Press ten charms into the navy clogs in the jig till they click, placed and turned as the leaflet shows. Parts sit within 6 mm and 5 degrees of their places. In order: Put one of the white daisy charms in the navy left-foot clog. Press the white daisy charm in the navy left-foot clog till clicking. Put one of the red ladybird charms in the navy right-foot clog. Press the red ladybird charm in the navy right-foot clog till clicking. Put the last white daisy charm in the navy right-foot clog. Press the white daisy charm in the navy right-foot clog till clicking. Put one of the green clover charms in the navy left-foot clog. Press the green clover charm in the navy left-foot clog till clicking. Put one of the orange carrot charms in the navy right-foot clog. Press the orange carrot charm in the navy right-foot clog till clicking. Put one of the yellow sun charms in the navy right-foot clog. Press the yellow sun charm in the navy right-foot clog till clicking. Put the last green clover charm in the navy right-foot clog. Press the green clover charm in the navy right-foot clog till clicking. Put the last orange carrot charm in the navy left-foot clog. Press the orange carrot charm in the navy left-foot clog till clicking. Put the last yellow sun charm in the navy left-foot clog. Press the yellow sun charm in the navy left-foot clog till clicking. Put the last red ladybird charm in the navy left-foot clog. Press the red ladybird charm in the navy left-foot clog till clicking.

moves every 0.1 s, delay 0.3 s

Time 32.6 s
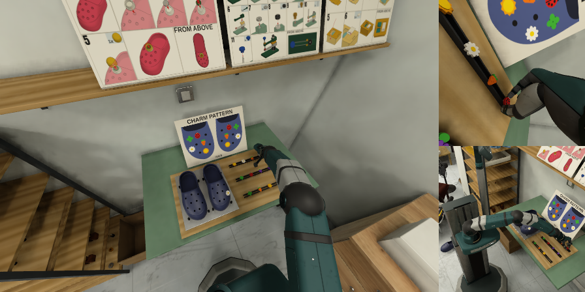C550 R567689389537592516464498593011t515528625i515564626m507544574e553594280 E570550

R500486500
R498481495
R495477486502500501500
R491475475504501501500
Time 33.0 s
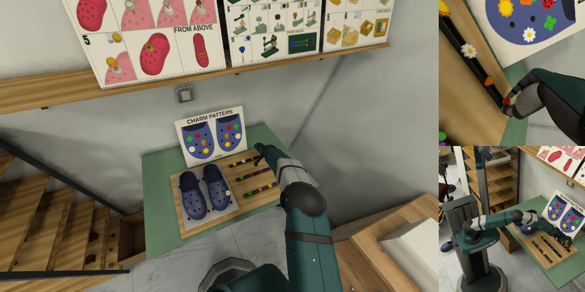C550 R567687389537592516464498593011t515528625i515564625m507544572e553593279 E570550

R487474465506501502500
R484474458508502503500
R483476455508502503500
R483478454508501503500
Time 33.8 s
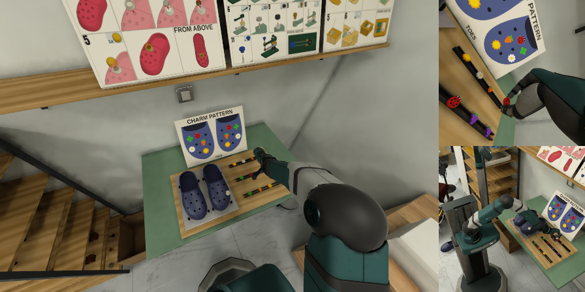C550 R556667363532589531467479592011t515528625i515564625m507544572e548561263 E570550

R488490468504499502500
R492494480
R496498492
hold
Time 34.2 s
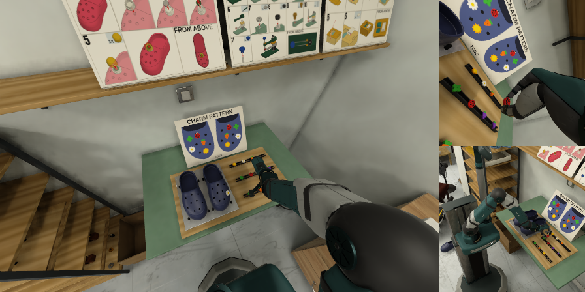C550 R549659345528587541469468589011t515528625i515564625m507544572e546548251 E570550

R500501500
hold
B497500499
B490500499
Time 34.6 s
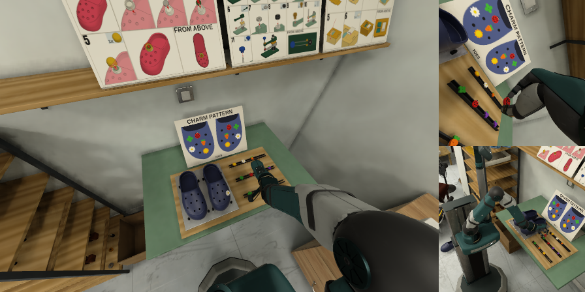C550 R548658342527587542468467589011t515528625i515564625m507544572e545546248 E570550

B480500500
B470500500
R498499499 B460500500
B451500499
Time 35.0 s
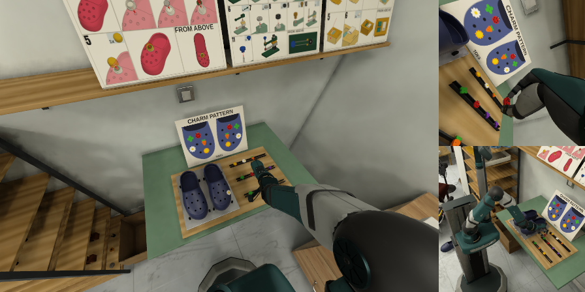C550 R548659341527587542469467589011t515528625i515564625m507544572e545546248 E570550

B443500499
B438500500
B434500500
B432500500
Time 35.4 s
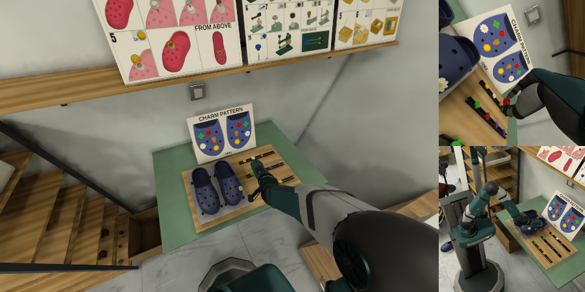C550 R548659341527587542468467589011t515528625i515564625m507544572e547546249 E570550

B432500500
B433500500
B435500500
B440500499
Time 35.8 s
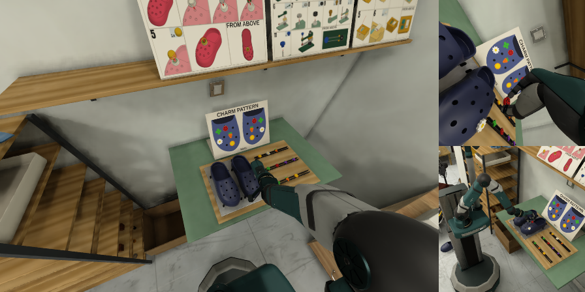C550 R548658342527587542468467589011t515528625i515564625m507544572e548546249 E570550

B447500500
B455500500
B463500500
B473500500
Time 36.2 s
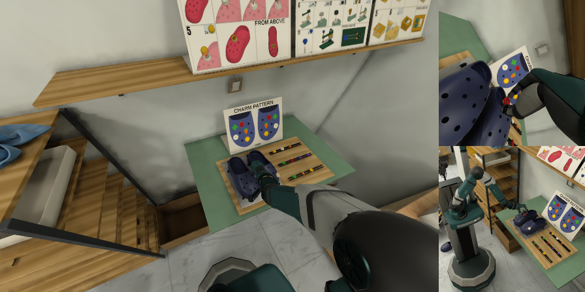C550 R548658342527587542468467589011t515528625i515564625m507544572e548546249 E570550

B484500500
hold
hold
hold
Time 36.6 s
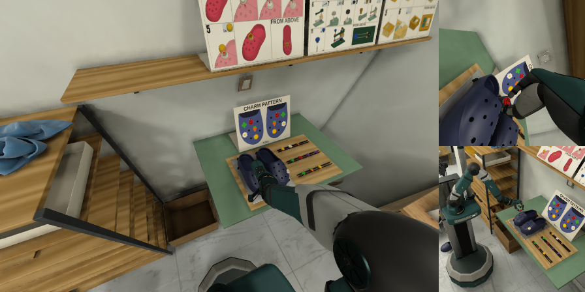C550 R548658342527587542468467589011t515528625i515564625m507544572e546546249 E570550

hold
R506507504500502501500
R512513508500503501500
R510514508
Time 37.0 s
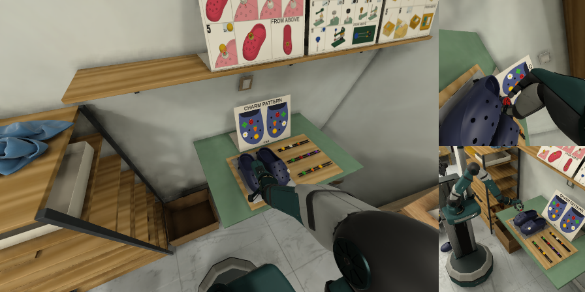C550 R548658342527587542468467589011t515528625i515564625m507544572e545546248 E570550

R504510504500501500500
R501505501
R501503501
hold
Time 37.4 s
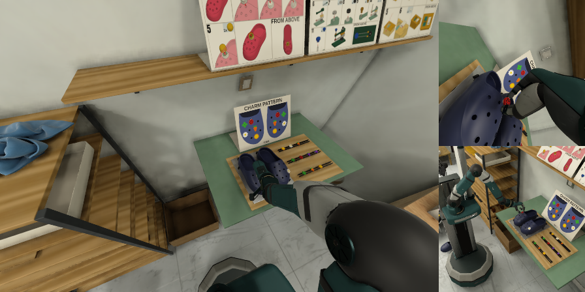C550 R551663344527587541471467590011t515528625i515564625m507544572e546549252 E570550

hold
hold
hold
hold
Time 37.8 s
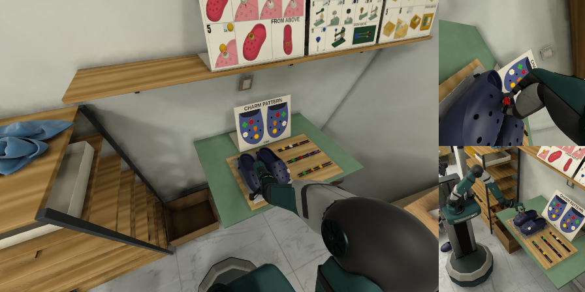C550 R551665345527587541472467590011t515528625i515564625m507544572e546550254 E570550

R499502500499500501500
R499503500499501502500
R499503500
R500503501
R500504501
R500504501
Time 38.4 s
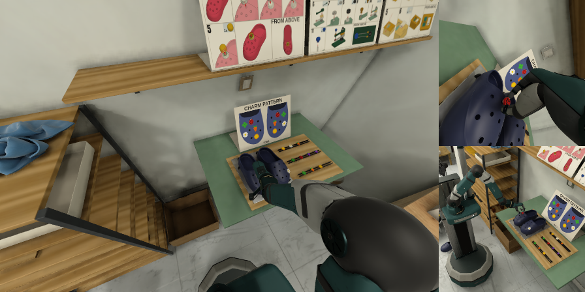C550 R551665345527588540472467590011t515528625i515564625m507544572e546551254 E570550

R499503501
hold
hold
hold
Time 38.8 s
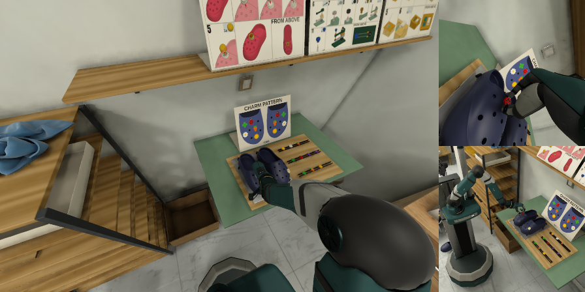C550 R551667345526588540473467590011t515528625i515564625m507544572e546552255 E570550

Rt500502500i500499500m500500499
Rt501500500i500499500m500500499
Rt500498500i500502500m500500501
Rt500495500i500504500m500500501
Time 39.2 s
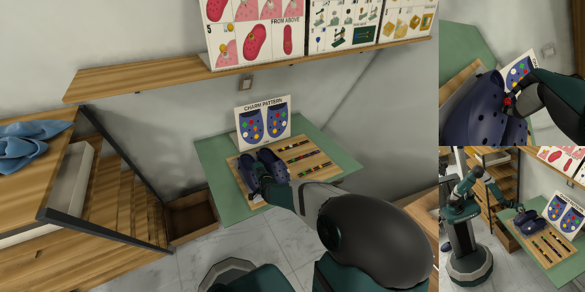C550 R551667345526588540473467590011t514528625i515564625m507544572e546552256 E570550

hold
Ri500503500
hold
Rt501496501
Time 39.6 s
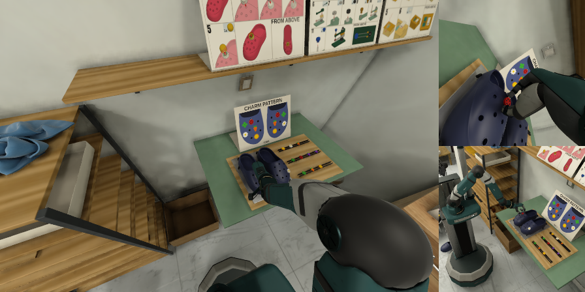C550 R551667345526588540473467590014t513527624i515567626m507544572e546552255 E570550

R501500499t501495501
R501498499
R501496498t501496500
R500492498t501500500
R500492498t501502500m500500501
Rt501503500m500500502
